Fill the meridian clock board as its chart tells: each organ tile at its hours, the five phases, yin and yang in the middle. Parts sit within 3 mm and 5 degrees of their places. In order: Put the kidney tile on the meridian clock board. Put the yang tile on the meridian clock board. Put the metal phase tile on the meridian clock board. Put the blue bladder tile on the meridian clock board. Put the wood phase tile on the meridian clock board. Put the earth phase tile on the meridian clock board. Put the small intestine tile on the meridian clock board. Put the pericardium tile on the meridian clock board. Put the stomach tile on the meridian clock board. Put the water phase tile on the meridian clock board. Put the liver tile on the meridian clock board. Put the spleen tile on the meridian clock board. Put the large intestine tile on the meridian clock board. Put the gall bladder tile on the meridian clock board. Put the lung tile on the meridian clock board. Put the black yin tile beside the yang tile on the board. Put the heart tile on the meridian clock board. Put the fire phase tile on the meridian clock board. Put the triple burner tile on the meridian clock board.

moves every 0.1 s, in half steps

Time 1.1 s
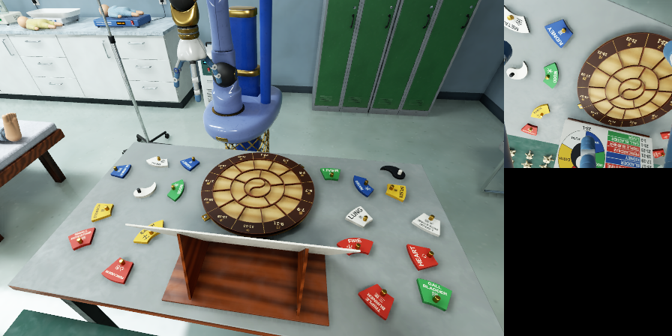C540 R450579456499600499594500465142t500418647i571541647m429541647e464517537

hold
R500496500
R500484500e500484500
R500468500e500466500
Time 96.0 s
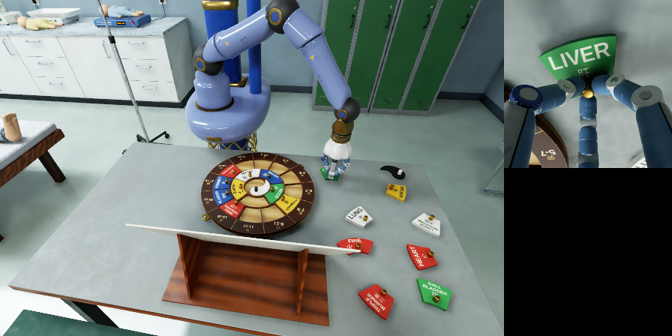C540 R565650425500600500561500420010t500488647i511507647m489507647e518531461

Rt500503498i495497497m504497497
Rt500507496i491495494m508495494
R498498500t500507497i492495495m508496495
R498484500
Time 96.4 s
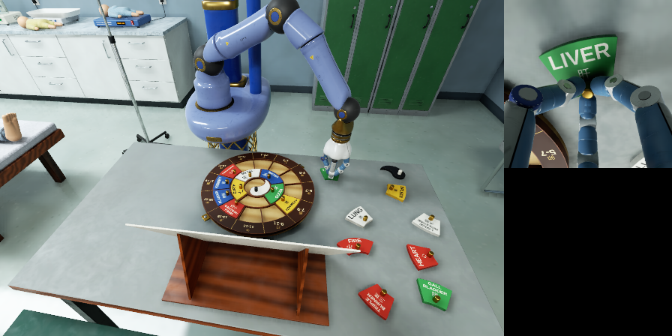C540 R565650426500600500561500420007t500488646i510506646m490506646e518531461

R498468500
R486454503500504500500
R470450504500510502500e479456523
R443458508500518502500i492495495m508495496
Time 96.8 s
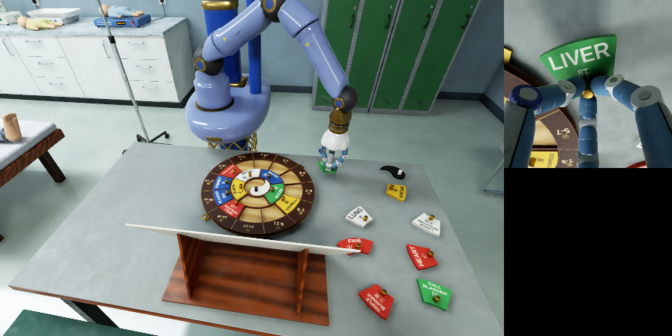C540 R562641426500600500558500418007t500488646i510506646m490506646e514524464

R421470513500526502500t500507497i491494495m509495495
R403484514500532502500i490494494
R393494515502536502500t500508496m510494494
R391498517502536504500
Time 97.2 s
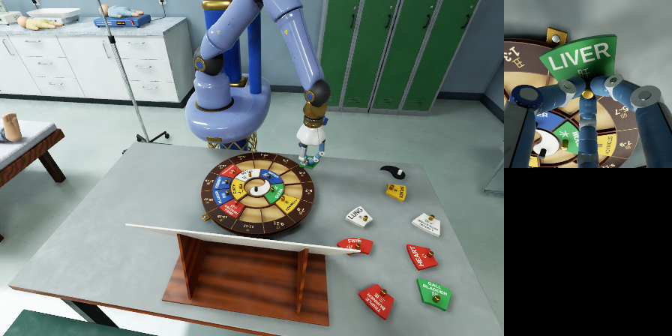C540 R542637429500600500538500408007t500488646i510506646m490506646e505513467

R391498515502536504500
R399500516500534504500
R409502512500530504500
R433508512502522502500
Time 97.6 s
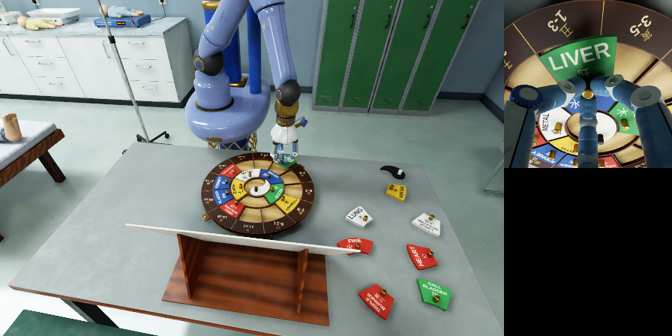C540 R518638432498600500512500401007t500489646i510506646m490506646e497506468

R455518507502514502500
R480526503
R494526502
R500516500
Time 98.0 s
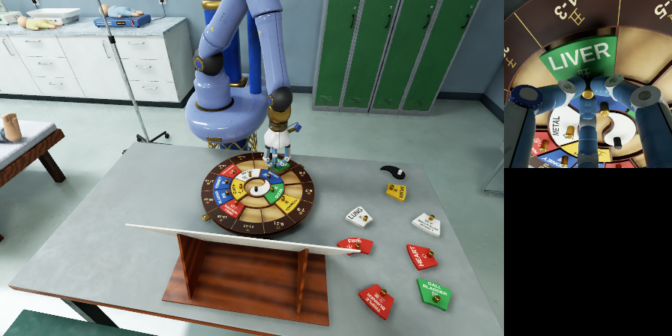C540 R514642433497600501508501400007t500489646i510506646m490506646e497508465

hold
hold
hold
R502504500502500498500
R504510498504500496500
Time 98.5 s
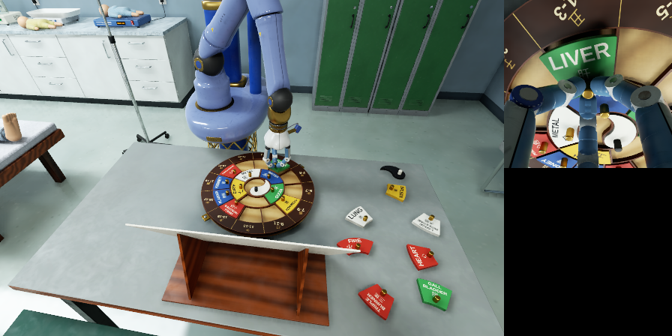C540 R514643433498600502508502400007t500489646i510506646m490506646e497509464

R502512498504500496500
R500512500
R498512500
R500510500
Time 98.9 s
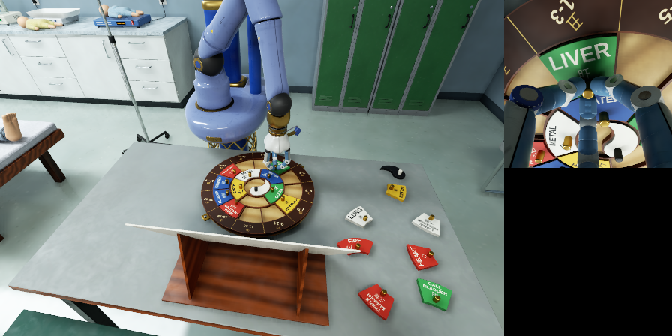C540 R515646433499600503508503400007t500489646i510506646m490506646e497510460

R500506500
hold
hold
hold
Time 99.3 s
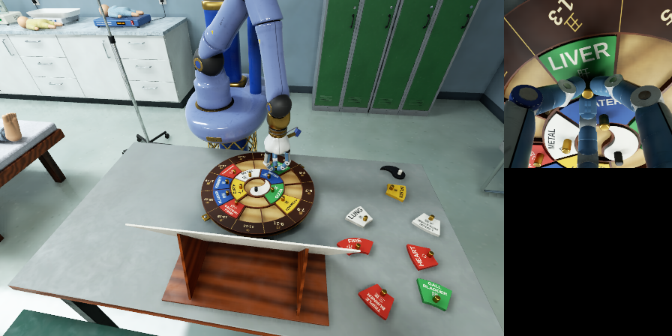C540 R515647433499600503508503400007t500488646i510505646m490505646e498511460

R500500500t500504498i495497497m505497498
R500502500t500499500i500499500m501500500
Ri501500500m499500500
Rt500499500i501501500m499501500
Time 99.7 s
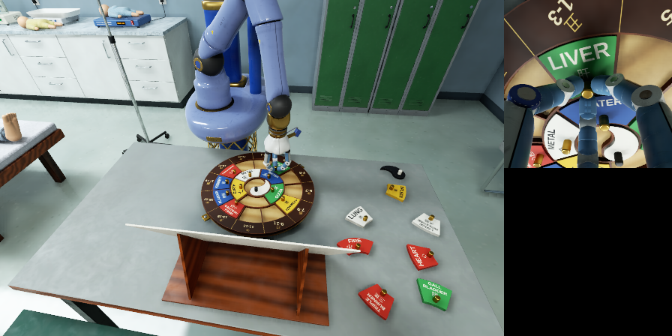C540 R515647433499600503508503400010t500487647i511506647m489506646e498511460

R500498500t500498500i502501500m498501500
R500492500t500497500i502502500m498501500
R500482500t500492500i507505500m493504500
R498470502t500492500i507504500m493504500
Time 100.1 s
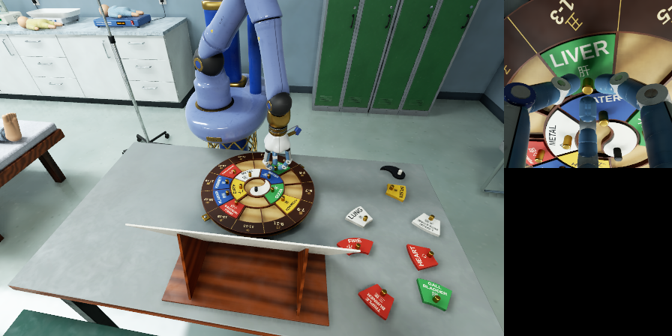C540 R515645433499600503508503400020t500481647i516509646m485509646e497510461

R500456500i506503500
R500448500m497502500
R500464500
hold
